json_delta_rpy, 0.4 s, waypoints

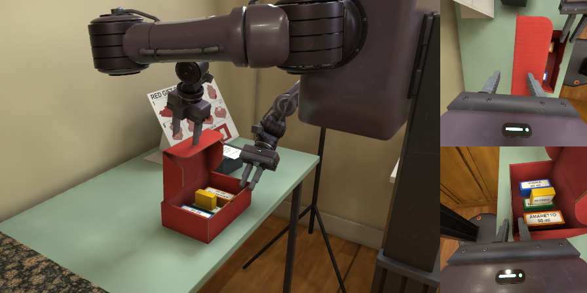R 363 -117 81, -4 77 -64, 100 7 1, 20. L 495 3 245, 25 -16 -95, -97 -5 -25, 58. Base. Camera -161 763 632, 53 -75 -39, -81 -58 1

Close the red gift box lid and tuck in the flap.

{"right": {"position": {"x": 0.4, "y": 6.6, "z": -5.3}, "rotation": {"roll": 0.0, "pitch": 0.0, "yaw": -0.1}}, "left": {"position": {"x": 0.5, "y": -0.8, "z": -1.5}, "rotation": {"roll": -0.2, "pitch": -0.2, "yaw": 0.1}}, "base": {"forward": 0.0, "left": 0.1, "turn_left": 0.0}}
